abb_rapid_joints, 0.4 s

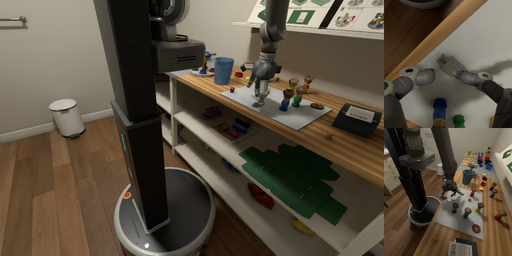R joints 42 37 22 131 -49 19 -35, 438 -141 900, 5 1 -100, 67 75 4, 38, tips 0 -32 157, 30 124 157, 0 29 160, -30 123 159. Torso joints 863. Base. Camera -251 -608 1226, 47 69 -55, 84 -55 3
MoveAbsJ [42.1,36.7,22.3,130.7,-49.1,19.4,-34.5], vmax, fine, tool0;
g_MoveTo 37.5;
Set_thumb [0.0,-31.9,157.4];
Set_index [30.3,124.3,157.4];
Set_middle [0.0,28.9,159.8];
Set_ring [-30.3,122.9,158.7];
Set_torso [862.8];
Set_base [0.0,0.0,0.0];

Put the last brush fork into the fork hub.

MoveAbsJ [47.6,39.9,30.3,127.9,-58.6,27.7,-66.3], vmax, fine, tool0;
g_MoveTo 38.6;
Set_thumb [0.0,-32.1,157.3];
Set_index [30.3,125.2,157.2];
Set_middle [0.0,29.0,159.9];
Set_ring [-30.3,124.9,156.7];
